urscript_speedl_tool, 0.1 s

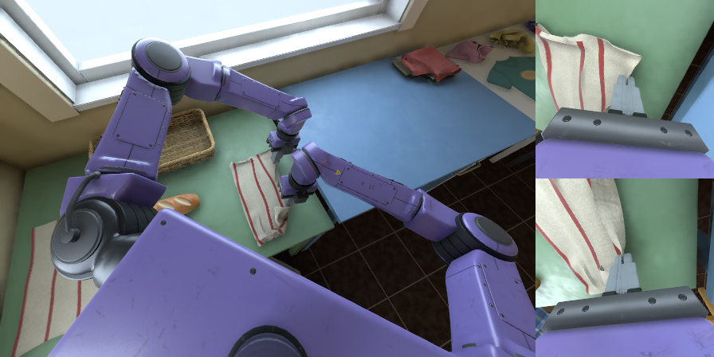R 66 590 236, -15 99 -6, 97 16 21, 2. L 28 610 408, -24 97 -9, 90 26 35, 2. Base. Head 26 62. Camera 1424, 0 88 47, 100 0 0

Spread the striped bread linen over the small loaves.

speedl(in_tool([0.000, 0.050, 0.034, 0.09, 0.06, -0.25]), a=5) # right
rq_move(241) # right
speedl(in_tool([0.000, 0.006, 0.012, 0.00, 0.00, 0.00]), a=5) # left
rq_move(242) # left
set_base([0.000, 0.000, 0.00])
set_head([0.00, 0.00])
